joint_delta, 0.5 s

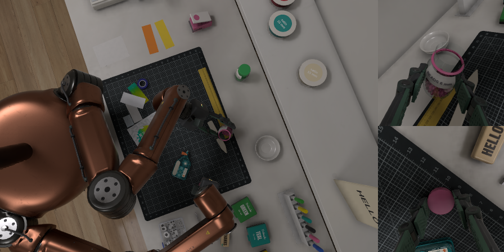R joints 103 23 -62 64 -97 100 -124, 646 98 28, 0 0 -100, 11 -99 0, 44. L joints 144 -9 132 140 -39 -78 35, 622 332 85, 86 5 -51, -26 -82 -50, 51. Torso joints 163. Camera 536 203 1067, -5 9 -100, 91 42 0

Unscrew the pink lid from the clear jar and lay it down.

R500500500501500500500518 L501498501501504502500491
